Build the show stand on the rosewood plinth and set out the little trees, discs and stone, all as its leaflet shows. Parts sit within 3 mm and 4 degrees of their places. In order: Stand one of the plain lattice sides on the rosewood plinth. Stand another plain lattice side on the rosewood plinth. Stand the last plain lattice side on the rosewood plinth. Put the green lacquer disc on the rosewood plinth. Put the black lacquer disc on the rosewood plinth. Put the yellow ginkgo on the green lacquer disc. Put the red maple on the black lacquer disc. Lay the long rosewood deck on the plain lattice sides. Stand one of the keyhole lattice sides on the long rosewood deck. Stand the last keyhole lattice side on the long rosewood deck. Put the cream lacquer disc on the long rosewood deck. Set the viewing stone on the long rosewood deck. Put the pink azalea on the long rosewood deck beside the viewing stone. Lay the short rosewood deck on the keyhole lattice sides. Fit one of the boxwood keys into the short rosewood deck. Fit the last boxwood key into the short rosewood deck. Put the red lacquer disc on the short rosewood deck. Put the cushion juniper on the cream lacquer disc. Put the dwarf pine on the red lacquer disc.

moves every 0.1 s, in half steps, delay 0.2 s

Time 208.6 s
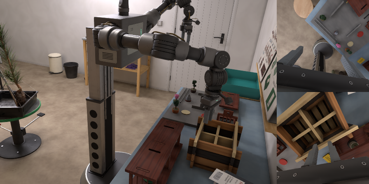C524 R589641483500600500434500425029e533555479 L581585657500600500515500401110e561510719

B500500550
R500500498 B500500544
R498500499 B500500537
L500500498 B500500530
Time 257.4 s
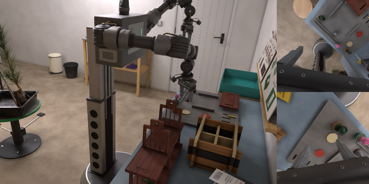C524 R578657566506600503458500591074e546565515 L585585650500600500509500400110e571509710

R515580533497508505500
R510568522499504502500
R505548511499502502500
R502530508
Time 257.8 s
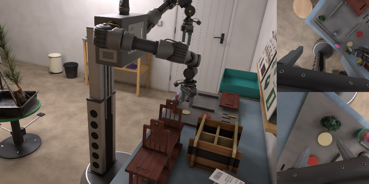C524 R581672574500600500464500593074e547577531 L585585650500600500509500400110e571509710

R500514502
hold
R502500500
hold
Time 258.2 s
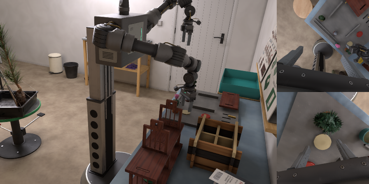C524 R582676575500600500465500594074e547579534 L585585650500600500509500400110e571509710

R500500500
R500504498
R500510498500502500500
R501520498
R501530498
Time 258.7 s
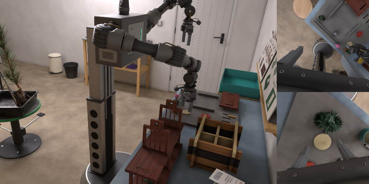C524 R582677575500600500465500594074e547580534 L585585650500600500509500400110e571509710

R501530498
R502524500501500498500
R500512500
hold
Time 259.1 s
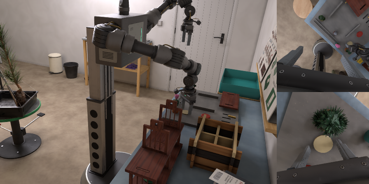C524 R582682575500600500465500594074e546584536 L585585650500600500509500400110e571509710

R500500500
R500500500
R500500500500500500460
R500500500500500500460
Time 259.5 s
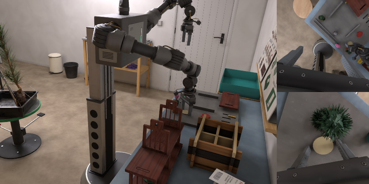C524 R582683575500600500465500594074e546584536 L585585650500600500509500400110e571509710

R500500500500500500460
hold
R500500500500500500460
R500500500500500500490
R500500500500500500490
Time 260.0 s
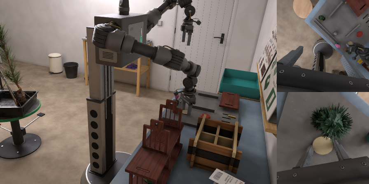C524 R582683575500600500465500594057e546584536 L585585650500600500509500400110e571509710

R500500500500500500490
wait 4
R498486499
R498470499e510474491
R500446498
R497430497
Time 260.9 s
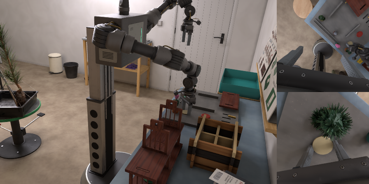C524 R582681575501600500466500594057e546582535 L585585650500600500509500400110e571509710

R492410484500498500500
R486402469500496502500e505426445
R476400446500492502500e500412428
R467412428500490502500e491412416
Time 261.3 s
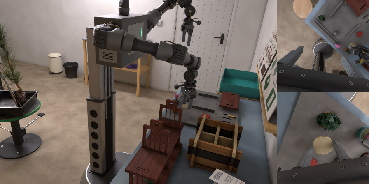C524 R581665572501600500464500593057e548571527 L585585650500600500509500400110e571510710

R459426413500488500500e480424404 Le500500500
R455434406500488502500e471420404
R452440403499486502500e465430410
R454440400499486502500e456434408
